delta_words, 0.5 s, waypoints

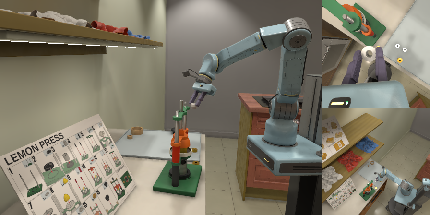R 136 211 1063, -47 82 -32, -56 0 83, 29. Base. Camera 495, 0 22 98, 100 -1 0

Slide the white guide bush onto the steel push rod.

R left 37 up 75 near 117 ccw 3 close 18 B500500500
